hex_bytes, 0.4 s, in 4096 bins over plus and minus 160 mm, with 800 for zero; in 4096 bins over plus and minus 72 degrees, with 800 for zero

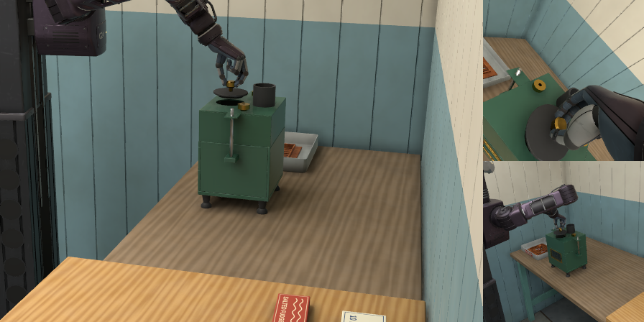R -16 377 1849, 1 100 0, 100 -1 -2, 16, tips 13 23 104, 20 51 105, 5 52 105, -9 36 47, -18 35 43. Base. Camera 683, 1 30 95, 100 -3 0

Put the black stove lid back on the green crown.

8067E88DB7D68067FFFCF800800800800800800800800800800800800800800800800800800
